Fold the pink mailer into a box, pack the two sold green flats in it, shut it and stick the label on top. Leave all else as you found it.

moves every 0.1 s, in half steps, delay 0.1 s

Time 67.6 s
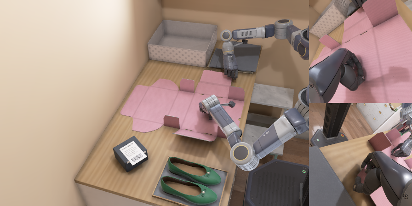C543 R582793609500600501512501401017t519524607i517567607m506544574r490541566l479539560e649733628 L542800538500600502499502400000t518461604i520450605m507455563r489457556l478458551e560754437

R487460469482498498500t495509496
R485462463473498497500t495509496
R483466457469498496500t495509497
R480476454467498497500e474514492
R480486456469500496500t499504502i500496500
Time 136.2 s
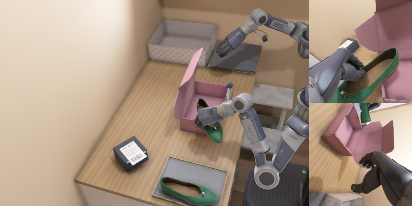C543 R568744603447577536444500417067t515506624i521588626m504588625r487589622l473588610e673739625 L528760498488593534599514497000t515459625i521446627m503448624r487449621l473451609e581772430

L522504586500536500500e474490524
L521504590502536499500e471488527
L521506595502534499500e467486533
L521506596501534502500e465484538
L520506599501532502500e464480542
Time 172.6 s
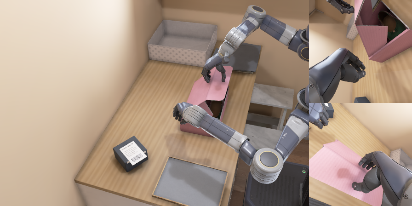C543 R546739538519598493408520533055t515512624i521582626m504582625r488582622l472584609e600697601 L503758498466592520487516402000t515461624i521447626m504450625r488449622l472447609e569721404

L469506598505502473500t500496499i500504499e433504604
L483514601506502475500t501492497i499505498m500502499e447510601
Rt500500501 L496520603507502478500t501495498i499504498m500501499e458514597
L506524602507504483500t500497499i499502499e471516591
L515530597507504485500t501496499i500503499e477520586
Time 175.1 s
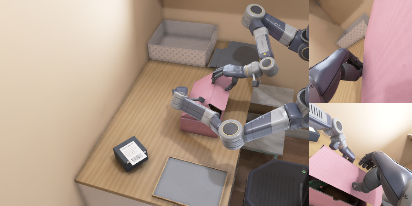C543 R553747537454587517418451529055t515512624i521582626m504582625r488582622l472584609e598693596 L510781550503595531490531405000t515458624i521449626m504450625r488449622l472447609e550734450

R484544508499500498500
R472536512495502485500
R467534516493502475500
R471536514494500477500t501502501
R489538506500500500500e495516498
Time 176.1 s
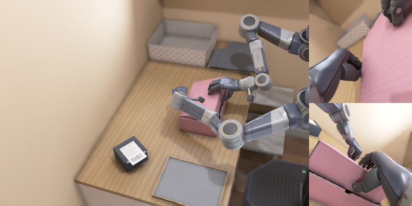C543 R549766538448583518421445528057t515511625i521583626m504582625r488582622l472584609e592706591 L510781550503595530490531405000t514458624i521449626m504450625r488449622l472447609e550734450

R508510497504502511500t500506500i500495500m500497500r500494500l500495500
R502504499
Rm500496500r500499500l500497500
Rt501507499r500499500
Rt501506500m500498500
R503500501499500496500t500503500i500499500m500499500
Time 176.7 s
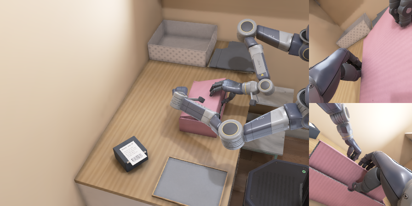C543 R550767537444580520424441527055t514511624i521581626m504581626r488579622l472578609e590708589 L510781550503595530490531405000t514458624i521449626m504450625r488449622l472447609e550734450

R507496502495500487500t500501500i500499500m500500499r500499500l500501500e510486518
R512494504493500479500t500499500i500501500m500501500r500501500l500502500
R512494504492500477500t500498500i500502500m500502500r500503500l500504500
R512494504491500475500i500503500m500504500r500504500l500505500
R508490504489500470500m500502500e526480531
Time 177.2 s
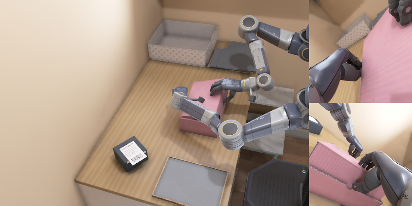C543 R552767538455588516417452530059t514509625i522583626m504583626r488580622l472580609e593705593 L510781550503595530490531405000t515458624i521449626m504450625r488449622l472447609e550734450

R503490501488500466500e526478531
R503496501487500464500
R504502501487500464500 L496482499
R504504501488500466500 L485446499
R502504499487500469500i499499500m499497500 L478418485502496499500t501498499i500502499m500499500r500499500l500499500
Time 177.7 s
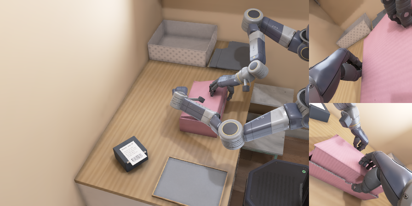C543 R553765538484599507407483533064t514507625i522586626m504588625r488583622l472584609e599702601 L509780550503595530490531405000t515458624i521449626m504450625r488449622l472447609e550734450

R504504499488500472500e508506512 L479416459507490502500t500504500i500494501m500493501r500493501l499494500e496464459
R504506499491500475500m500496500 L477430430512484504500t500512500i500488500m500490500r500486501l500490500e508482425
R501508497492500477500m500495500 L472450408515480505500t500515500i500487499m500486500r500488500l500488500e519500410
R501512497493500481500i501500500 L469468401517478505500i500489499m500488500l500491500e528516412
R502516499495500487500 L469478399517478505500r500495499l501493500e538524415
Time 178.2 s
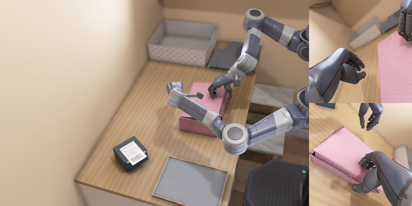C543 R554767537511599496406512533063t514507625i521585626m503586625r488583622l472584609e601704604 L501760534495592539502539408017t515470624i521437625m504438625r488437622l472436609e553728430

R503518501497500491500 L468484397517478507500r500496500e541530424
R504516501 L468488397517478507500e546532431
R504514501m500501500 L468494397517476507500l500499500e546540444
R504514501m500502500 L466496397517476507500e547544454
R503512501 L466498397517476505500e546540463
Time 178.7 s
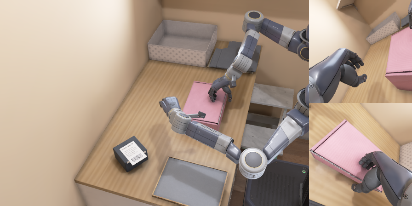C543 R555771537516598494407517533062t514507625i522586626m503583625r488583622l472584609e601707604 L491756506480584551518554418026t515474624i521433625m504432625r488432622l473430609e566738412

L467502399517478505500e543538470
R503490501i500498500 L465504400517478507500e540538480
R503460501 L465508400517476507500e536540487
R501438508501496502500t501504500i499495500m501495500r500495500l500496500 L465510400517476507500e530536494
R504436522499484504500 L463514401517476507500e523534500
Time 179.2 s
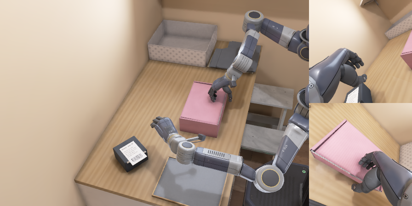C543 R555769537517598494407518533062t514507625i522585626m503585625r488583622l472584609e601705604 L481757481465574557530567432026t515474624i521433625m504432625r488432622l473430609e575747406

R504446537498472507500t500504500i500496500m500495500r500495500l500496500 L462516403517476505500e515530507
R505464543499466509500t500504500i500495500m500495500r500495500l500496500 L461522408517478505500e505526515
R503482545499466509500t500504500i500495500m500495500r500495500l500496500 L458536417515480505500e495522523
R503490544496466508500t500504500i500495500m500495500r500495500l500496500 L456552429513482506500
R503494544496464508500t500505500i500494500m500495500r500494500l500496500 L464550451510486505500
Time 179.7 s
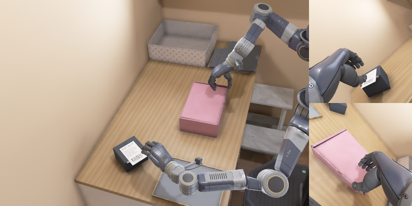C543 R555757547511599497401511506048t515513625i521577626m504576626r488574622l472577609e617704618 L467764453448561559539579453026t515474624i521433625m504432625r488432622l473430609e578756411

R503496544499464509500t500505500i500494500m500495500r500494500l500495500 L482526479
R505496545499466509500t500505500i500494500m500495500r500494500l500495500e557524531 L499504496500498500500
R505498545499466509500t500505500i500494500m500495500r500494500l500495500
R505498545497464510500t500505500i500494500m500495500r500494500l500495500
R503500544497464510500t500506500i500494500m500495500r500494500l500495500
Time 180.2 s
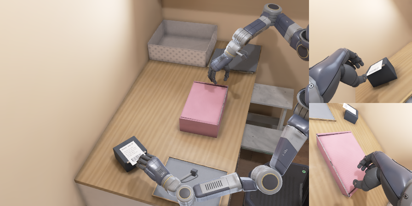C543 R555756559503600498404503473033t515520625i521568626m504569626r488565622l472570609e633713626 L463769448444559559540581457026t515474624i521433625m504432625r488432622l473430609e576756413

R503502544499466509500t500506500i500494500m500494500r500494500l500495500 L501500502
R503504545499466509500t500506500i500494500m500494500r500494500l500494500
R503504545499464509500t500506500i500494500m500494500r500494500l500494500e532536506
R503504545499464509500t500506500i500493500m500494500r500494500l500494500
R502502535499472509500t500506500i500493500m500494500r500494499l500494500
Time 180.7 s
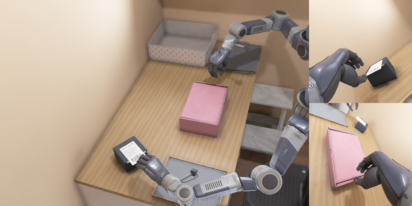C543 R555756570497600495416495446017t515528625i521560626m504561626r488557622l472562609e642721628 L463770448444559559541581457026t515474624i521433625m504432625r488432622l473430609e576756413

R502502516499486504500t500506500i500493500m500494500l500494500
R503500503t500506499i500495499m500494499l501495500
Rt500506499m500495499r500499500
Rt500506500m500497500
hold
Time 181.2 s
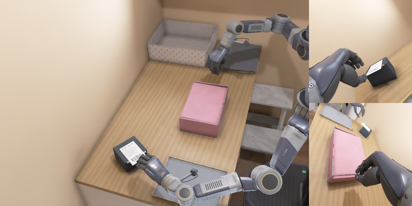C543 R555757574494600494424491436000t515537624i521550625m504552625r488551621l473554610e644726628 L463770448444559558541581457026t515474624i521433625m504432625r488432622l473430609e576756413

Rt500504500
Rt500504499i500497500m500499500 L505496502
Rt500509496i499494498m500498498 L505494502
Rt501516493i499490496m500496497
Rt501510497i499494498m500498499
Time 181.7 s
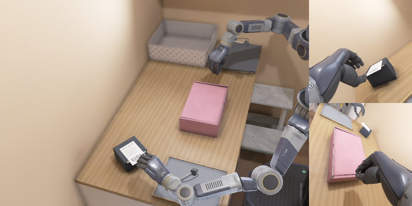C543 R555757574494600494424491436000t515541624i521551626m504550625r488551621l473553609e644726628 L464769449444559559541581457026t515474624i521433625m504432625r488432622l473430609e576757413

Rt501503499i500497499m500500501
Rt501502500 L501502502
Ri500497499 L488526519
L473552539e459504557
R501500502t500503499m500500499 L470550547500502500500
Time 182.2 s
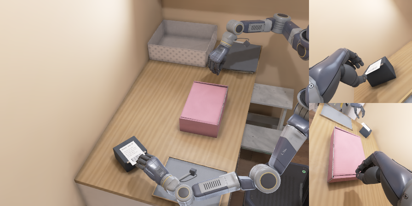C543 R555757574494600494424491436000t515542624i521551626m504550625r488551621l473553609e644726628 L461773451444559559540581457026t515474624i521433625m504432625r488432622l473430609e575757415

L475530543
L482508532
L487498524
Rt501503499m500499500 L489496517
L491498516
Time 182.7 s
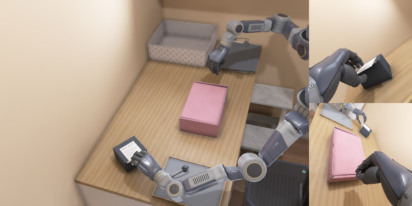C543 R555757574494600494424491436000t515542624i521551626m504550625r488551621l473553609e644726628 L455779460445559559540581457026t515474624i521433625m504432625r488432622l473430609e566755426

L496498512
L500496506
hold
Rt501504499i499496499 Lt500497500i500503500m500504500r500504500l500503500
Lt500496500i500505500m500505500r500505500l500505500
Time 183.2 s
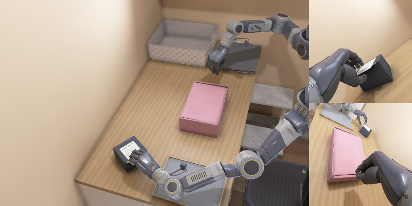C543 R555757574494600494424491436000t515542624i521552626m504550625r488551621l473553609e644726628 L454779462445559559540581457026t515474624i521433625m504432625r488432622l473430609e564753428

Lm500505500r500506500l500505500
Rt500503499i500497499 Lt500496500i500505500m500505500r500506500l500505500
Rt500503499i500498499 Li500505500m500505500r500506500l500505500
Lt500497500i500505500m500505500r500506500l500505500
Rt501503499 Lt500497500i500505500m500505500r500506500l500505500
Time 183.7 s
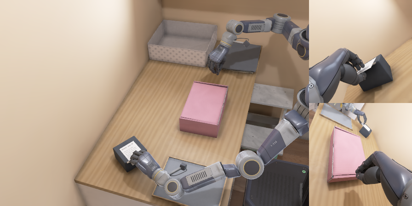C543 R555757574494600494424491436000t514541624i521550625m504549625r488551621l473553609e644726628 L454779462445559559540581457013t515468624i521441625m504441626r487441622l473438609e564754428

Lt500496500i500505500m500505500r500506500l500505500
Lt500496500i500505500m500505500r500505500l500505500
Lt500496501i500506500m500505500l500505500
Lt500499500i500502500m500501500r500503500l500505500
Lt501494498i499503498m500502498r500503500l500505500
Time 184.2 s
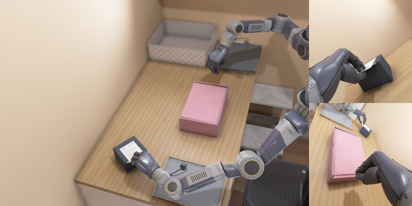C543 R555757574494600494424491436000t514540625i521549625m504549625r488551621l473553609e644726628 L454779462445559559540581457004t515466625i522447627m504446626r487449622l472447610e564754428

Ri501501500 Lt501488496i499505497m500503498
Rt501503498 Lt502485495i499505497m500503498r500503499
Li500504497
Lt502485495i500507497m500505499r501504498l500501500
Rt500504499i500501500 Lr501505498
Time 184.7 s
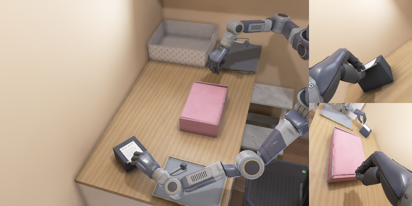C543 R555757574494600494424491436000t514539624i522549625m504549625r488551621l473553609e644726628 L454778462444558559540581457000t515462624i521448626m504447625r487450623l472450609e564753428

Li499508497
hold
L502504499
L506498494
L510488486
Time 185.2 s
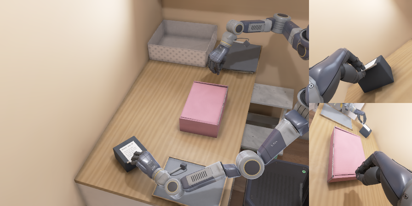C543 R555757575494600494424491436000t514540624i521549625m504549625r488551621l473553609e644726628 L454778462444558559539581457000t515462624i521449625m503448626r487450623l472451610e564753428

L517474477
L523460469
L524448471
L520438474t501490497i499509497m501504498
L515430482
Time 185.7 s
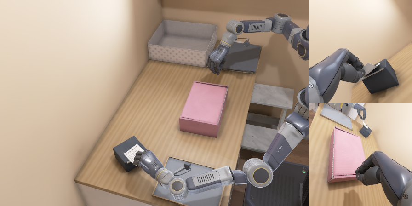C543 R555757574494600494424491436000t514540624i521549625m504549625r488551621l473553609e644726628 L458769456444559559540581457000t515460623i521449626m504449626r488454621l472451610e570756421

L512422492
L524420513500496500500
L540426535500492500500e538508463
L553446555500488500500e549516464
L564462569500486500500e550516468
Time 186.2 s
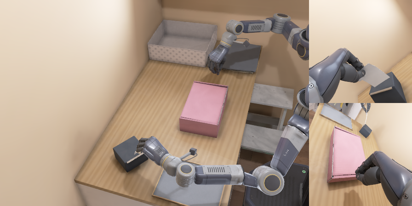C543 R555757574494600494424491436000t514540624i521549625m504549625r488551621l473553609e644726628 L464749459442559556542580458000t515460624i520449626m504449626r488455621l472451610e577755411

L570476577501486502500e548506466
L568482578501486502500
L556486563501490502500
Ri500502500 L541490545501492502500
L533492539
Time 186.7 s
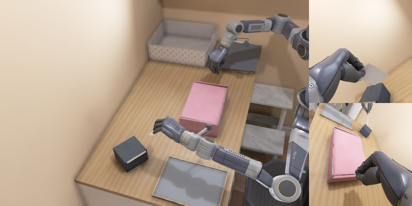C543 R555757574494600494424491436000t514540624i521549625m504549625r488551621l473553609e644726628 L480744477435559549546581464000t515460624i520449626m504449626r488455621l472451610e588753401

L532492537502496499500t500490496e469344460
L538494542502492499500e460332482
Re497504499 L552498556500488500500e450356515
L563500571500484500500
L567500576500482500500
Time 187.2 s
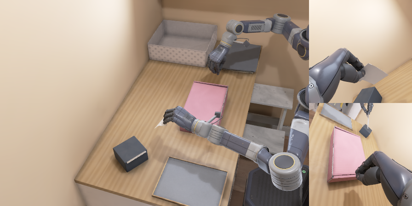C543 R555757574494600494424491436000t514540624i521549625m504549625r488551621l473553609e644726628 L493744492431559543550581469000t515460624i520450626m504449625r488455621l472451610e577711396

L567502576500484500500
L567502576500484500500
L567502576500484500500
Ri501502500 L568504578500484500500e429530595
L568504578501484502500e433546604
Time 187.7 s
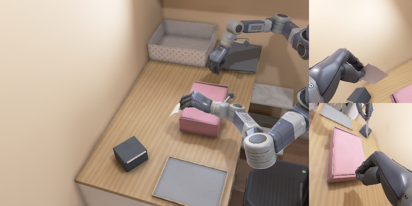C543 R555757574494600494424491436000t514540624i521549625m504549625r488551621l473553609e644726628 L510745510426559533554581476000t515460624i520450626m504449625r488455621l472451610e563709410

L568504578501484502500e445578608
R488504491500496500500 L567504576500484500500e463608613
R457518475500486500500i500502500 L567506576500484500500e481618621
R428532459500478500500 L567508576501484502500e501616629
R416538453500478500500 L565510577501484502500e521608632
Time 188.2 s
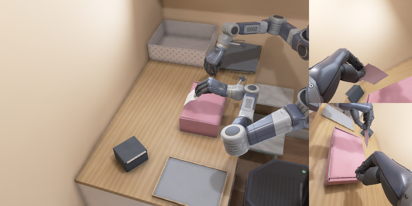C543 R546761570495600493430492429000t514540624i522549625m504549625r488551621l473553609e634728625 L530747534422559521557581485000t515460624i520450626m504449625r488455621l472451610e551738448

R429530461501482502500 L556508563500486500500e530582610
R467514478501490502500 L535504532e520542557
R495502491
hold
Rt500503498
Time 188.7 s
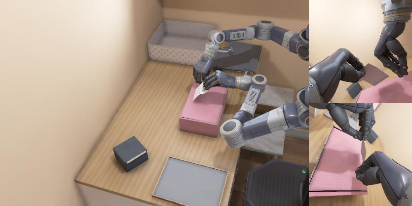C543 R537765565495600493436491423000t514540624i522549625m504549625r488551621l473553609e623729621 L537748542421559515558581488000t515460624i520450626m504449625r488455621l472451609e555749463

hold
hold
L499500496
R501498497
Lt499490497
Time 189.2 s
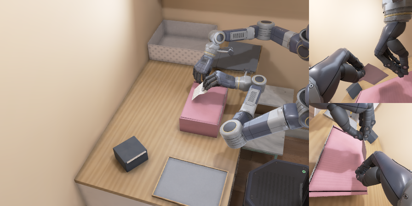C543 R536765565495600493436491424000t514539623i522548625m504549625r488551621l473553609e623729621 L536748542421559516558581488000t515460624i520450626m504449625r488455621l472451609e555749462

hold
hold
Rt501504499 L508524497e516532490
L513548495500502500500e534562482
L516554492e540566480
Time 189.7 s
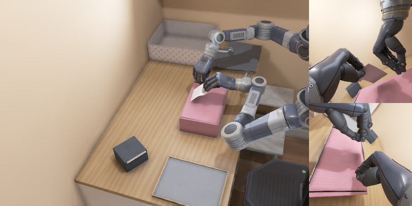C543 R536765565495600493436491424000t514539623i522548625m504549625r488551621l473553609e623729621 L537752542421559516558581488000t515460624i520450626m504449625r488455621l472451609e556751462

L516550492e540558482
L521550493e547558482
R499500496 L522550490e550556480
R490502484 L516538492e537538485
R482504472 L509524495
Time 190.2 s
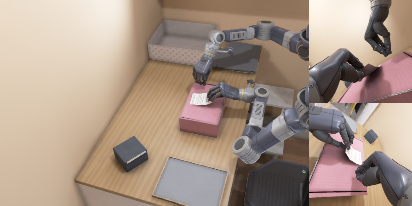C543 R535765564495600493436491424000t514539623i522548625m504549625r488551621l473553609e622729620 L542766540421559516557581488000t515460624i520450626m504449626r488455621l472451609e570770455

R477506466 L505518496
R477508464e471496483 L505518496
R479510459e471492483 L503512497
R481512452e469500479
R484516448e468506475
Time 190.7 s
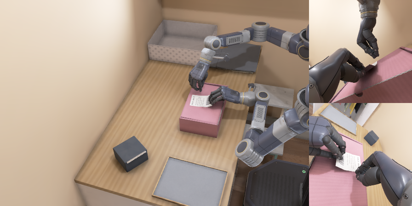C543 R529768553495600493436492423000t514539623i522549625m504549625r488551621l473553609e614728615 L543770539421559516557581488000t515461624i520450626m504450625r488454621l472451609e571771454

R485516450e471504476
R489516470 L502500499i500507497m500502499
R499518490
R502518499
R503516501
